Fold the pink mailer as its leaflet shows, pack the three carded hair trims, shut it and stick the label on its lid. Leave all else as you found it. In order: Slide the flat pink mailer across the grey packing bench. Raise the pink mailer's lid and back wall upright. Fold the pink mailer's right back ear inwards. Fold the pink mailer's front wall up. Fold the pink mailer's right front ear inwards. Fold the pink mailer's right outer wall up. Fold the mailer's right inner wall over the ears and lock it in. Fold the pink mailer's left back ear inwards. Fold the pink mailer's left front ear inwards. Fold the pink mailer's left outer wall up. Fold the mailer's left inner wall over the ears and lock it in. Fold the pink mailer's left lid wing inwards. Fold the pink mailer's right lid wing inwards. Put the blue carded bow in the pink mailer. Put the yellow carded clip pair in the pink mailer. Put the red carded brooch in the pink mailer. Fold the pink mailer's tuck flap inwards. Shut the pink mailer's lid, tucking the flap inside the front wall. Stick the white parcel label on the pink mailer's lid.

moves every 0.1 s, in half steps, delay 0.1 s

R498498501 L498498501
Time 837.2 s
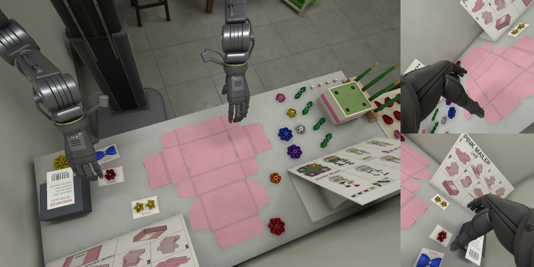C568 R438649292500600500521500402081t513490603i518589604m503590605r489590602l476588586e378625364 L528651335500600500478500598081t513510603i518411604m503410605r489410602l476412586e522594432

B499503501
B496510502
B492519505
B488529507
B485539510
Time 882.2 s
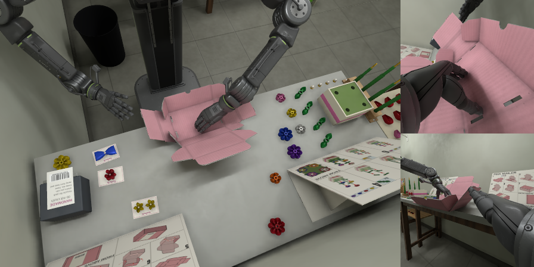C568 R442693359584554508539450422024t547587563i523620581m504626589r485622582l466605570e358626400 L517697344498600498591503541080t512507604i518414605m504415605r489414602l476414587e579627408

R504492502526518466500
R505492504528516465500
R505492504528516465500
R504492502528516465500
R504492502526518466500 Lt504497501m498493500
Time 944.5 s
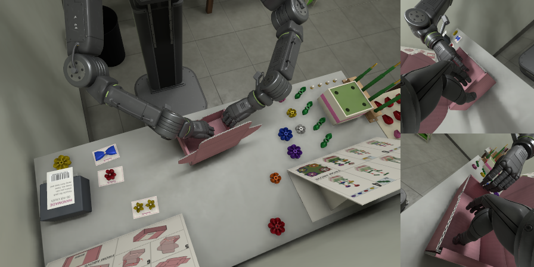C568 R507690327501600500595499530068t512499605i518579605m503580605r489580602l477581590e422641356 L538679339500600500594500533024t513479604i518442605m503442605r489442602l477440592e581633415

R505502501500502500500t500503500i500498500m500497500r500497500l500498501 L509508504
R521506504500504500500t500508500i499495500 L505514504500498500500
R536512506501506497500t500499500i500498500m500498500r500498500 L501514502
R546514507501508497500t500503500i500497500m500498500r500499500 L501514502
R543514505501508497500t500498499i500501500m500499500 L501516502
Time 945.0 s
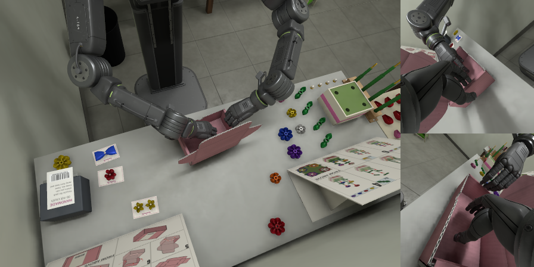C568 R511691327501600500596499528062t513502605i518576605m503577605r489577602l477579590e425642356 L539679340500600499594500533024t513479604i518442605m503443605r489442602l477440592e582633416

R528508504
hold
R503500501t500499500
Li500499501m500497503
hold
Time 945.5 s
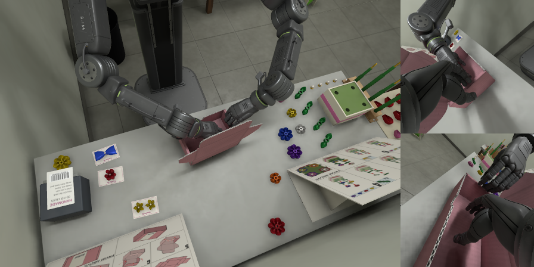C568 R515693328502600501597498525062t513502604i518576605m503576605r489577602l477579590e429643357 L539680339499600499594501534022t513479604i518443605m504444603r489442602l477440592e582633416

Li500498501
Lm499496503
R500502500500498500500 L502510503t500503500i500495500m499493503r500498500l500498500
R507516496500490500500 L502494503t500508500i500488500m499486503r500493500l500492500
R516530492500480500500 L505474504502496499500t500508500i500487500m500484503r500493500
